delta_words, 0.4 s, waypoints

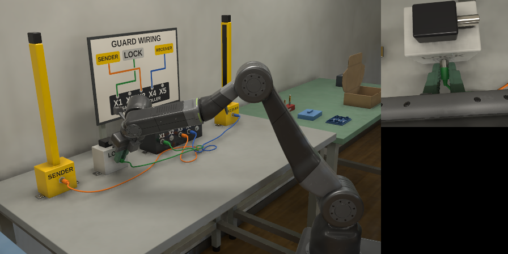R -259 514 1255, -40 84 36, 67 0 74, 14. Base. Camera 569, -1 31 95, 100 3 0

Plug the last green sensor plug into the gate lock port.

R left 5 away 4 tipaway 1 tipleft 1 close 14 B500500500
